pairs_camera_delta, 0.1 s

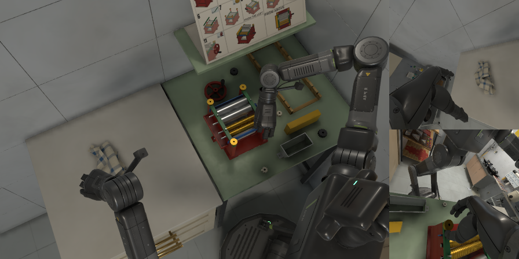R 269 -4 1290, 4 41 91, -7 91 -41, 41, tips 15 15 125, 24 70 125, 6 71 126, -10 40 66, -21 39 60. L -238 165 969, 3 42 91, 89 40 -22, 96, tips 15 12 123, 21 -106 124, 4 -106 125, -13 -107 122, -28 -104 102. Base. Camera 1329, -3 -42 -91

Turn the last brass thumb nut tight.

R: position x=+2 y=+0 z=+0 rotation rx=+0.0 ry=+0.1 rz=+0.0 grip=-15 thumb thumb_x=+4 thumb_y=+6 thumb_z=+0 index index_x=+0 index_y=-1 index_z=+0 middle middle_x=+0 middle_y=+1 middle_z=+0 ring ring_x=+0 ring_y=+0 ring_z=-1 little little_x=+1 little_y=+0 little_z=-1 | L: position x=+0 y=+0 z=+0 rotation rx=+0.1 ry=+0.0 rz=+0.0 thumb thumb_x=+0 thumb_y=+0 thumb_z=+0 | base forward=+0 left=+0 turn_left=+0.0
